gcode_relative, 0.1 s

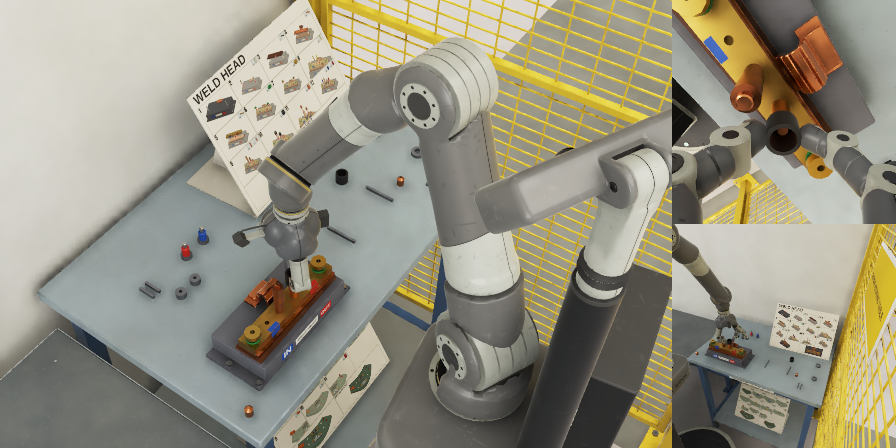R 452 -129 149, 4 -4 -100, 69 -72 6, 22, tips 0 -24 176, 30 106 171, 0 21 178, -30 98 175. Camera -69 748 1446, 29 -59 -75, -89 -45 0

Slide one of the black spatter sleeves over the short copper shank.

G91 G1 X0.2 Y0.2 Z-2.4 A0.0 B0.0 C0.0 S7.1
